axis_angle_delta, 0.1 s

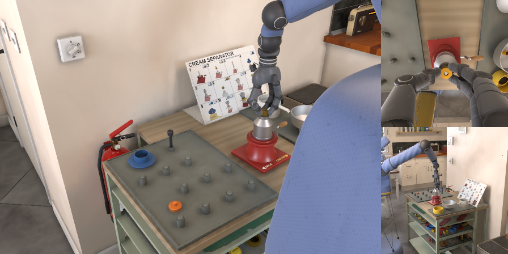R 705 -180 216, 0 0 -100, 9 -100 0, 15, tips 0 -19 175, 15 17 177, -15 20 178. Base. Camera -289 521 849, 80 -33 -51, -39 -92 -3

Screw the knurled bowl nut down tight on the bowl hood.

position: 0.2 -0.1 0.0; rotation: 0.00 0.00 -1.00 25.5; gripper: 0.1; thumb: 0.0 1.1 -0.4; index: 0.0 -1.0 -0.3; middle: 0.0 -0.9 -0.3
base: 0.0 0.0 0.0
